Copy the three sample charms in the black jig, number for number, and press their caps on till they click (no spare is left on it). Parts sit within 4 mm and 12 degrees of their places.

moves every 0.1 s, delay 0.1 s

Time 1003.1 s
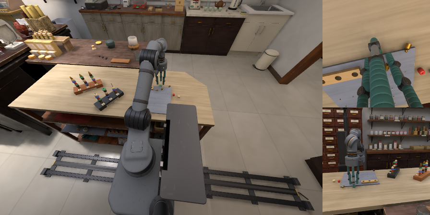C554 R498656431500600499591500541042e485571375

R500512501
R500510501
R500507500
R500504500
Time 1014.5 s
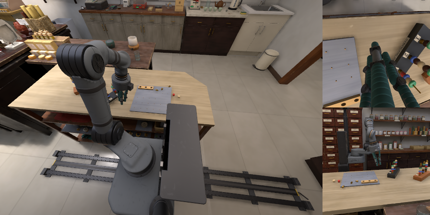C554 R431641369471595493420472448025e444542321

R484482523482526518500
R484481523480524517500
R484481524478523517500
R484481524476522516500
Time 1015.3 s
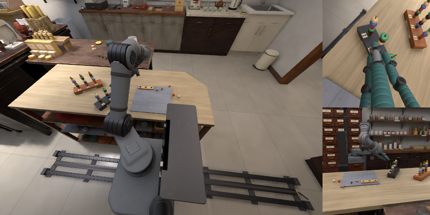C554 R417624390423559475436434540025e460556354

R485481523470514513500
R487485521473511511500
R489490517477509509500
R494496510486506506500
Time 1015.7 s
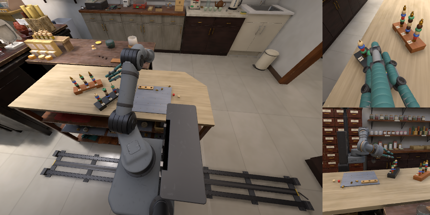C554 R411617399410533470457450575025e466567367

R497500505494503503500
R499501501498502501500
hold
hold
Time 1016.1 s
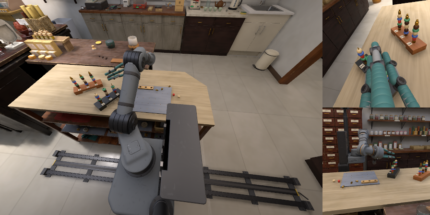C554 R410616401408526472463455581025e467571371

R500504500
R500508500502499499500
R500513500504500499500
R500516500505500499500
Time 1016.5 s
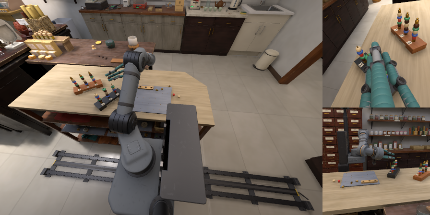C554 R410619401408527472462454580025e467571371

R500515500505500499500
R500510500503500499500
R500505500
hold
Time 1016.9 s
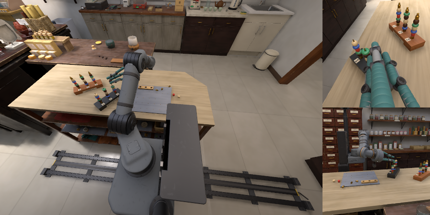C554 R410624401408530473461450577025e467573371

hold
hold
R499501500
R498504500
R498506500
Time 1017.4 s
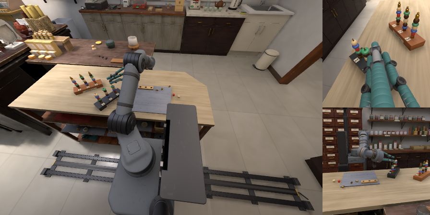C554 R410625401408530473461450577025e466573371

R499507500
R500505500
R500503500
R500502500
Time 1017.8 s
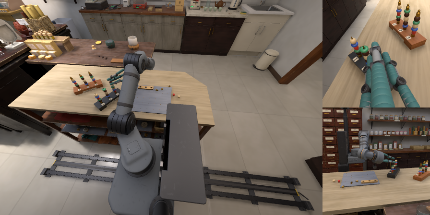C554 R409627401408530473461450577025e466574372

hold
hold
hold
R500503500
R500507500
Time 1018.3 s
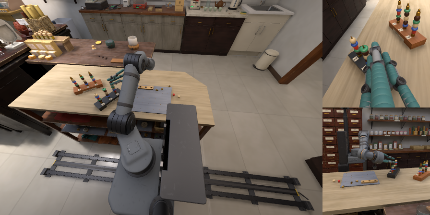C554 R409628401408530473461450577025e466575372

R500510500
R500512500
R500510500
R500506501501500500510
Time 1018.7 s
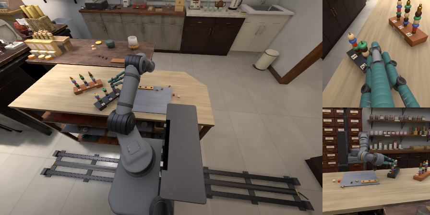C554 R409632401408530473461450577025e466577373

hold
hold
hold
hold
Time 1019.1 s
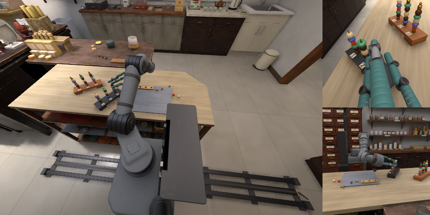C554 R409633402408530474461449577035e467578373

hold
R505498501
R511495503
R519486505
R523478506502499500507
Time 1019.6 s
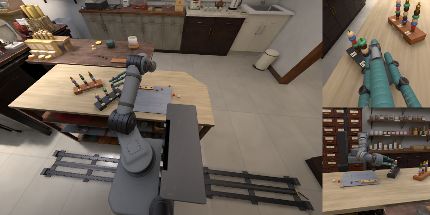C554 R412631402408530474461449577035e468577374

R526479506508497498500
R528485505515493496500
R530497504523489494500
R532509503529487493500
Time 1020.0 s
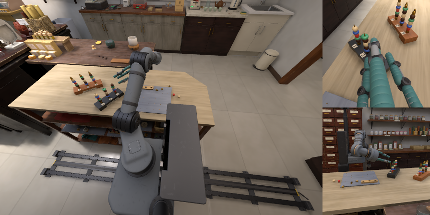C554 R424624405412539473453439564042e474573372

R533514503531485493500
R534514503531483492500
R534514504529480491500
R534514504528478490500
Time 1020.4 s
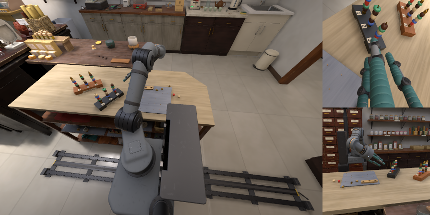C554 R439629406424560476435426518042e478568370

R535514504527478490500
R534514503526477490500
R535514504524475489500
R535514504522473488500
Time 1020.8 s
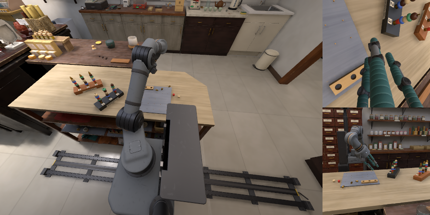C554 R455636408442579482428440465042e479564367

R535514504520472488500
R534513503519471487500
R534512503517471487500
R534512504515470486500
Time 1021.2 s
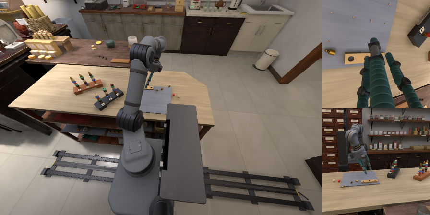C554 R470642409465593488446469422042e478561364

R536513504513469485500
R535513504511469485500
R531513503509472486500
R526512503507476488500
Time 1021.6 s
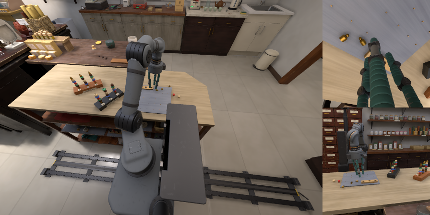C554 R485648411489599495485493401042e476558361

R516509502504484492500
R508507501502492495500
R503504500
hold
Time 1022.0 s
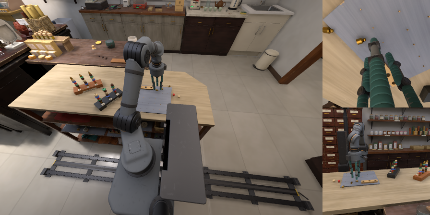C554 R492652411500600500505500400042e474557359

R500500500
hold
R500501500500500500487
R500503500
R500506500
R500511501
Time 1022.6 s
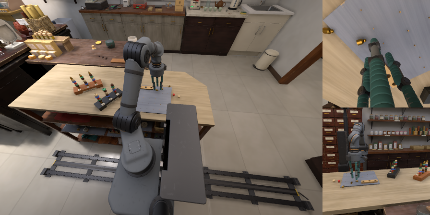C554 R492652411500600500505500400038e474557359

R500514501
R500514500
R500511500
R500507500
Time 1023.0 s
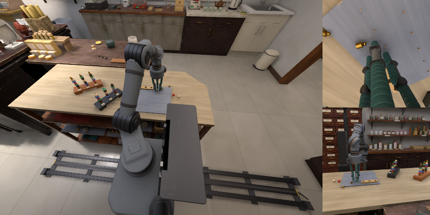C554 R492658411500600499505499400029e474559361

R500504500501500500480
hold
R500501500500500500500
hold
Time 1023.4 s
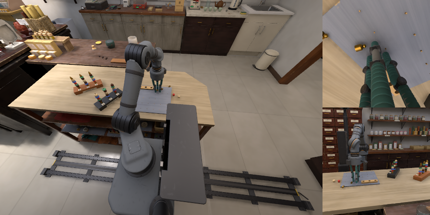C554 R492660412500600500505500400024e474560361

hold
R500500500
hold
hold
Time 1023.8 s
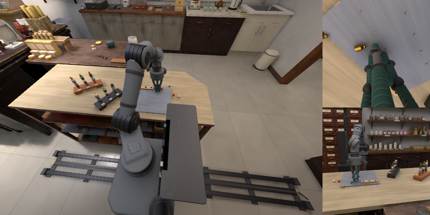C554 R492660411500600500505500400017e474560361

R500499500
R500495500
R498489500
R491482497502497497500
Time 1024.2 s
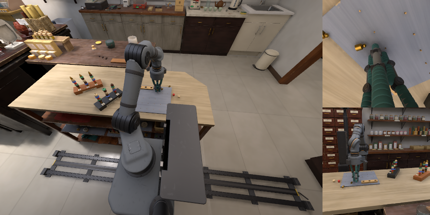C554 R492658411500600500505500400017e474559361

R483478494504494494500
R470479489507490489500
R460482486509487485500
R455485484510486483500
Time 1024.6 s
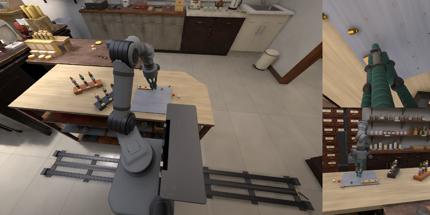C554 R482650408511599510517508402016e464552352

R453486483510485482500
R454486484509485482500
R453486484509485482500
R453486483508487481500
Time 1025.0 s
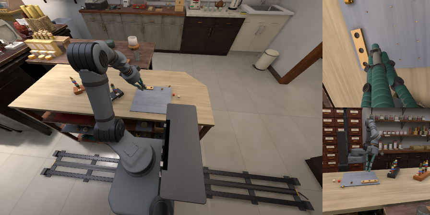C554 R462644401532590529542514410016e442546332

R453486483507488479500
R453486484506488477500
R452485485506488477500
R452484484507489477500
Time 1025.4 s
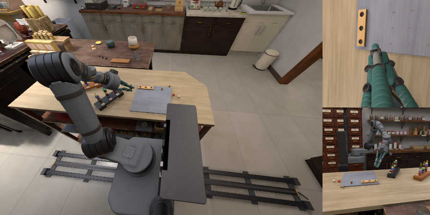C554 R442637394550573546562506422016e424546318

R452485483507489477500
R452485484506490477500
R452486484505491476500
R452487483504493475500
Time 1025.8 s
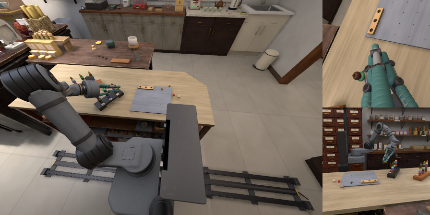C554 R421630387562549561574489433016e406552311

R452489483504495474500
R452491482504496474500
R453492483504497474500
R458495484503497476500
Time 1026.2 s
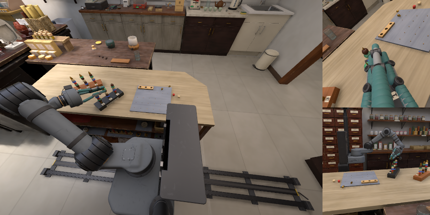C554 R400625379570520568570465438016e386566308

R465499487502498480500
R479502492502499488500
R491504496501499494500
hold
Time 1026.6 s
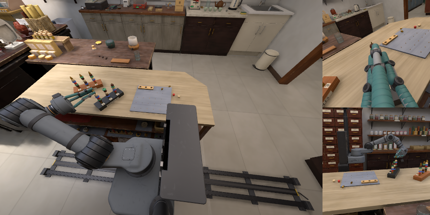C554 R387625374571501570562451438016e373582305

R500501500
hold
hold
R500502502
R501505503
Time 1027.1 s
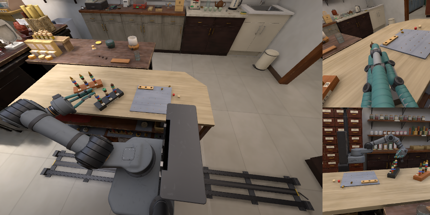C554 R386625374571500571561450439016e372584305

R501508502
R500508501
R500506501
R500504501
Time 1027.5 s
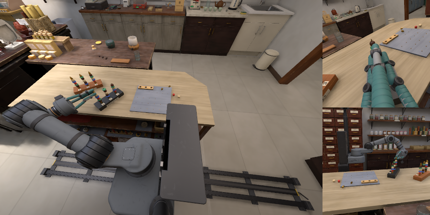C554 R386628375571500571561450439016e372586306

R500502500
hold
hold
R500502500
R500505500
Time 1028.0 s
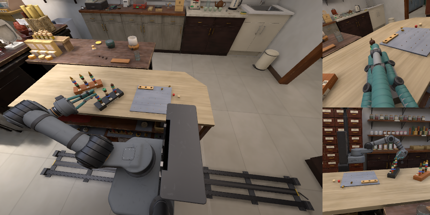C554 R386629375571500571561450439016e372587306

R500507500
R500508500
R500508500
hold
